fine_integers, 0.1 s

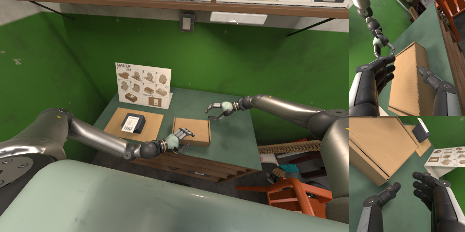R 625 -122 908, -11 83 -54, 55 51 66, 26, tips 0 -23 144, 23 21 147, 0 21 146, -23 22 146. L 403 -8 934, 55 -74 -39, -59 -2 -80, 51, tips 0 35 145, 23 -33 146, 0 -34 147, -23 -36 147. Base. Head 11 54. Camera 127 14 1531, 57 12 -81, 20 -98 0
62518,-12209,90751,-6410,-23920,-12429,2623,0,-2288,14446,2303,2111,14652,0,2106,14634,-2303,2158,14648,40348,-775,93436,-13911,21463,-16954,5108,0,3502,14480,2303,-3334,14633,0,-3376,14670,-2303,-3637,14671,0,0,0,2001,9490

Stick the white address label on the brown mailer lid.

61751,-13032,92747,-7700,-23571,-11630,2628,0,-2296,14418,2303,2097,14652,0,2095,14639,-2303,2137,14645,40272,3783,94599,-12840,21902,-17338,5023,0,3509,14445,2303,-3378,14639,0,-3265,14670,-2303,-3450,14665,10,-1,2,1994,9489
